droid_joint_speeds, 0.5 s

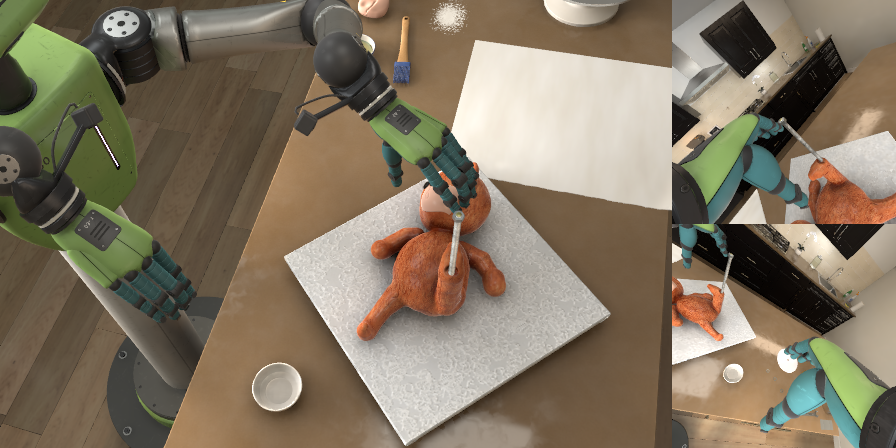R joints 137 43 -92 111 99 -89 64, 444 -127 421, 0 0 -100, 100 8 0, 96, tips 15 -12 123, 21 106 124, 4 106 125, -13 107 122, -28 104 102. L joints 84 44 -53 99 54 -78 37, 653 206 338, 33 -5 -94, -93 15 -34, 96, tips 15 12 123, 20 -104 125, 4 -106 125, -12 -107 122, -28 -104 102. Camera 916 -314 1183, -35 41 -84, 83 55 -8

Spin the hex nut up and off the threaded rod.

[0.00, -0.01, 0.00, 0.00, 0.00, 0.00, 0.00, 0.00, 0.000, 0.000, 0.000, 0.000, 0.000, 0.000, 0.000, 0.000, 0.000, 0.000, 0.000, 0.000, 0.000, 0.000, 0.000, 0.01, -0.01, -0.02, 0.13, -0.02, -0.08, 0.12, 0.00, 0.000, 0.000, 0.000, 0.000, 0.000, 0.000, 0.000, 0.000, 0.000, 0.000, 0.000, 0.000, 0.000, 0.000, 0.000]
